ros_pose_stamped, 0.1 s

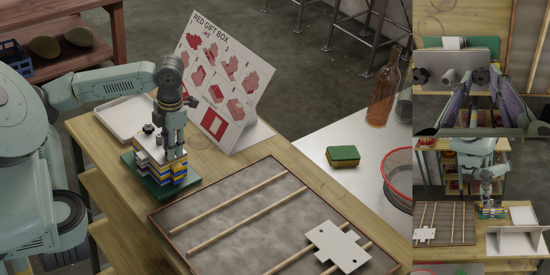R 546 235 130, 0 0 -100, 31 -95 0, 31. Base. Camera 275 -861 1126, 25 72 -65, 95 -30 3
pose: {position: {x: 0.5457, y: 0.2345, z: 0.1303}, orientation: {x: -0.987, y: -0.159, z: 0.000, w: 0.001}}
gripper: {position: 0.0307}
base: {forward: 0.0000, left: 0.0000, turn_left: 0.000}

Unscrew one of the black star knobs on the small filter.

pose: {position: {x: 0.5447, y: 0.2342, z: 0.1313}, orientation: {x: -0.921, y: -0.389, z: 0.000, w: 0.001}}
gripper: {position: 0.0246}
